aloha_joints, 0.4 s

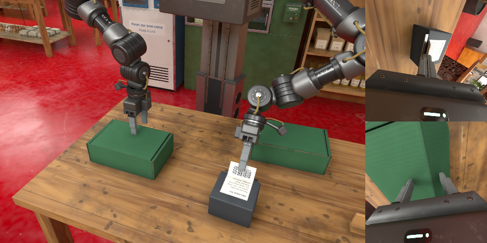R joints 78 2 -119 90 -60 -14 75, 437 -42 94, 3 1 -100, -98 -21 -4, 66. L joints 46 59 -108 118 16 -64 3, 436 353 101, 63 11 -77, 76 13 64, 0. Torso joints 906. Base. Camera 1038 536 665, -69 -45 -56, -55 83 1
[0.810, 1.037, -1.880, 2.051, 0.283, -1.108, 0.045, 0.00, 1.353, 0.037, -2.076, 1.572, -1.049, -0.250, 1.317, 0.60, 0.906, 0.000, 0.000, 0.000]

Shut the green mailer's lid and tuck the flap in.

[0.811, 1.038, -1.881, 2.054, 0.291, -1.109, 0.037, 0.00, 1.411, 0.048, -2.027, 1.623, -1.118, -0.172, 1.355, 0.77, 0.905, 0.000, 0.000, 0.001]
